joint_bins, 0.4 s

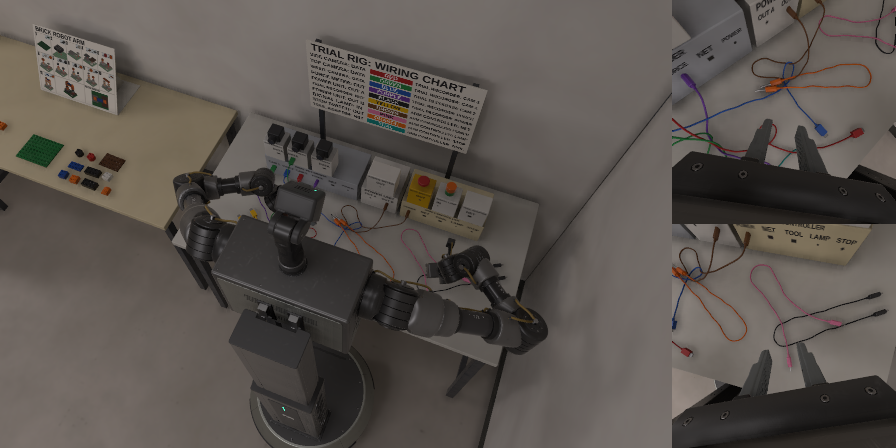R joints 30 65 -47 131 -71 -36 111, 390 -342 209, 34 16 -93, 42 -91 0, 36. L joints 43 42 -69 115 -56 -37 82, 448 146 161, 30 -40 -87, -81 -59 0, 33. Torso joints 927. Base. Camera -403 -300 1874, 44 18 -88, 36 -93 -1

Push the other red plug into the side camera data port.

128 128 128 128 128 128 128 83 125 107 115 133 120 130 96 76 128 128 128 128
